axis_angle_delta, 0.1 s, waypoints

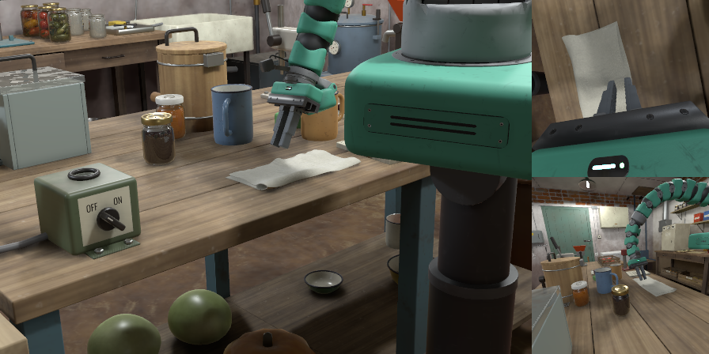R 487 -266 50, 7 50 -86, 95 -29 -8, 16. Camera -263 912 432, 53 -79 -31, -84 -55 -3

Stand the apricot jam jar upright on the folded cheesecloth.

position: 1.5 0.5 4.1; rotation: -0.98 -0.10 0.16 17.0; gripper: 5.6
